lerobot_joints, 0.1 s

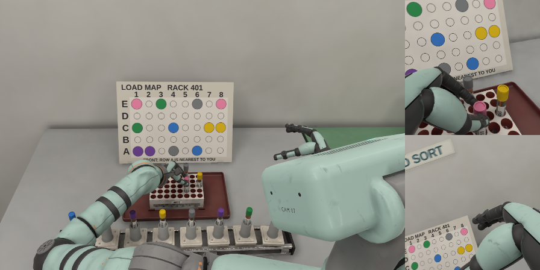R joints 49 15 -29 136 45 -105 136, 412 46 392, 30 88 -37, 95 -26 16, 81, tips 13 -10 103, 18 89 104, 3 90 105. L joints 16 57 -19 103 68 -48 71, 517 296 103, 20 -62 -76, -95 -31 0, 5, tips 13 -28 105, 13 -54 105, 6 -37 62. Torso joints 326. Camera -219 154 883, 78 10 -62, 17 -98 5
{"right_j1.pos": 49.4, "right_j2.pos": 14.9, "right_j3.pos": -29.5, "right_j4.pos": 136.4, "right_j5.pos": 45.2, "right_j6.pos": -105.4, "right_j7.pos": 135.8, "right_grip.pos": 100, "right_thumb_x.pos": 12.6, "right_thumb_y.pos": -10.3, "right_thumb_z.pos": 103.3, "right_index_x.pos": 17.8, "right_index_y.pos": 89.0, "right_index_z.pos": 104.3, "right_middle_x.pos": 3.4, "right_middle_y.pos": 89.6, "right_middle_z.pos": 105.3, "left_j1.pos": 16.4, "left_j2.pos": 57.5, "left_j3.pos": -18.5, "left_j4.pos": 102.6, "left_j5.pos": 68.3, "left_j6.pos": -47.7, "left_j7.pos": 71.3, "left_grip.pos": 6, "left_thumb_x.pos": 12.9, "left_thumb_y.pos": -27.9, "left_thumb_z.pos": 105.0, "left_index_x.pos": 12.7, "left_index_y.pos": -53.6, "left_index_z.pos": 105.4, "left_middle_x.pos": 5.7, "left_middle_y.pos": -36.9, "left_middle_z.pos": 62.0, "t1.pos": 325.7}

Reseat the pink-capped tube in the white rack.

{"right_j1.pos": 49.4, "right_j2.pos": 14.9, "right_j3.pos": -29.5, "right_j4.pos": 136.5, "right_j5.pos": 45.2, "right_j6.pos": -105.4, "right_j7.pos": 135.8, "right_grip.pos": 100, "right_thumb_x.pos": 12.6, "right_thumb_y.pos": -10.3, "right_thumb_z.pos": 103.3, "right_index_x.pos": 17.8, "right_index_y.pos": 89.0, "right_index_z.pos": 104.3, "right_middle_x.pos": 3.4, "right_middle_y.pos": 89.6, "right_middle_z.pos": 105.3, "left_j1.pos": 16.4, "left_j2.pos": 57.5, "left_j3.pos": -18.5, "left_j4.pos": 102.6, "left_j5.pos": 68.2, "left_j6.pos": -47.8, "left_j7.pos": 71.4, "left_grip.pos": 0, "left_thumb_x.pos": 12.9, "left_thumb_y.pos": -31.8, "left_thumb_z.pos": 103.6, "left_index_x.pos": 13.2, "left_index_y.pos": -51.0, "left_index_z.pos": 105.2, "left_middle_x.pos": 5.7, "left_middle_y.pos": -36.9, "left_middle_z.pos": 62.1, "t1.pos": 325.7}
